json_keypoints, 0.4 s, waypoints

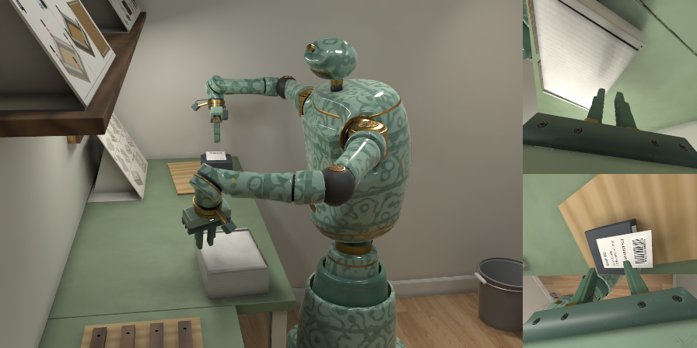R 396 -491 154, 4 38 -93, -10 -92 -38, 47. L 559 336 123, 1 -40 -92, 96 25 -10, 19. Base. Camera 727 1624 766, -22 -92 -33, -97 23 2
{"right": {"points": [390.8, -536.3, 265.3, 399.1, -460.6, 166.8, 392.1, -521.8, 141.6]}, "left": {"points": [558.0, 383.2, 232.9, 577.6, 340.6, 120.7, 540.4, 330.8, 124.6]}, "base": [0.0, 0.0, 0.000]}

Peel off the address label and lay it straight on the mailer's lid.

{"right": {"points": [388.1, -605.4, 233.0, 398.2, -518.6, 144.7, 391.9, -574.3, 112.8]}, "left": {"points": [558.0, 383.1, 232.9, 577.6, 340.5, 120.7, 540.4, 330.7, 124.6]}}
